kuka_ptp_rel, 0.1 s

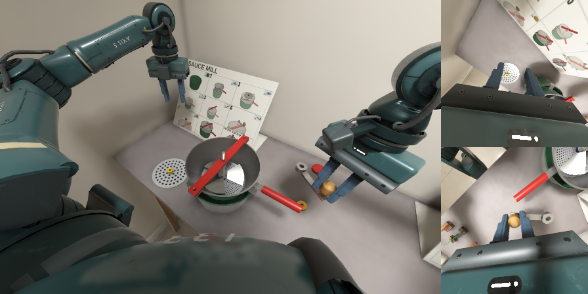R joints 116 32 -101 116 -60 81 -68, 335 -67 209, -14 8 -99, 54 84 -1, 22. L joints 96 65 -80 88 -88 107 -136, 469 407 219, -1 1 -100, 36 -93 -2, 44. Torso joints 429. Base. Camera 102 38 479, 63 33 -70, 47 -88 0

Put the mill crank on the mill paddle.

R: PTP_REL {A1 -0.48, A2 -4.91, A3 1.21, A4 -3.90, A5 0.56, A6 1.39, A7 -4.65}
R: GRIP(0.0)
L: PTP_REL {A1 -0.05, A2 0.02, A3 -0.01, A4 0.00, A5 -0.02, A6 -0.06, A7 -0.02}
